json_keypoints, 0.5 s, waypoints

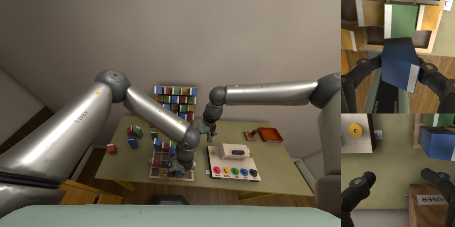R 472 -187 171, 0 0 -100, 0 100 0, 60, tips 0 -40 145, 23 102 129, 0 38 146, -23 102 129. L 308 -54 125, -1 0 -100, -6 -100 0, 34, tips 0 27 145, 23 -79 145, 0 -25 146, -23 -89 140. Base. Camera 134 -1 769, 66 0 -75, 1 -100 0
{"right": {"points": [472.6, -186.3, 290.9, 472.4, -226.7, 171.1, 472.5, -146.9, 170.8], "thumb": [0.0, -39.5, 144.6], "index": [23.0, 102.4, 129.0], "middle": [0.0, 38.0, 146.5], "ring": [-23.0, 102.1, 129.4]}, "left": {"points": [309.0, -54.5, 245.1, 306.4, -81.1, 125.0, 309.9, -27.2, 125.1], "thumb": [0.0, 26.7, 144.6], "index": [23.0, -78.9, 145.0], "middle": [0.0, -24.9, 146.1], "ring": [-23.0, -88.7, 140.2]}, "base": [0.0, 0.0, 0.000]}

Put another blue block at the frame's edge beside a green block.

{"right": {"points": [472.6, -186.4, 290.9, 472.3, -227.2, 171.1, 472.4, -146.6, 170.8], "thumb": [0.0, -39.6, 144.7], "index": [23.0, 101.9, 129.4], "middle": [0.0, 38.4, 146.5], "ring": [-23.0, 102.4, 129.2]}, "left": {"points": [309.6, -54.1, 227.8, 307.5, -73.3, 107.7, 310.0, -34.4, 107.8], "thumb": [0.0, 4.0, 135.9], "index": [23.0, -78.7, 145.2], "middle": [0.0, 10.0, 131.1], "ring": [-23.0, -89.0, 140.4]}, "base": [-0.1, 0.0, 0.000]}
